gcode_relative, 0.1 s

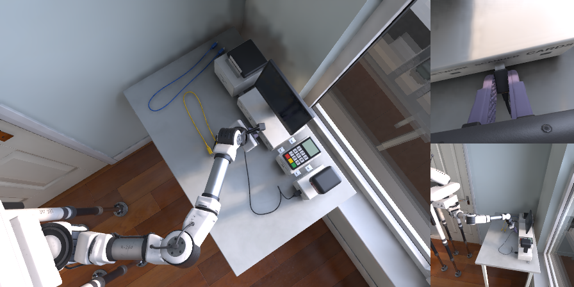R 940 70 54, 53 4 -85, 10 -100 1, 16. Base. Camera 685 -113 1182, 9 19 -98, 89 -46 0

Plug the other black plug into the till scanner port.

G91 G1 X3.3 Y-0.4 Z0.1 A0.0 B0.0 C0.0 S8.9
